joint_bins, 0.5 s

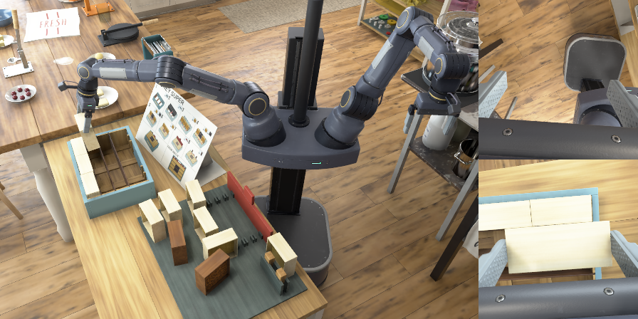R joints 66 41 -53 49 51 67 -45, 111 -845 234, 15 -29 -95, -89 -46 0, 107. L joints 0 -1 0 84 -20 97 -2, 362 328 456, 0 0 -100, 0 -100 0, 110. Torso joints 573. Base. Camera 1408 -217 1314, -72 -1 -70, -4 100 2

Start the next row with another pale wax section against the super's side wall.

129 133 122 125 136 131 126 227 128 128 128 128 128 128 128 255 128 128 128 128
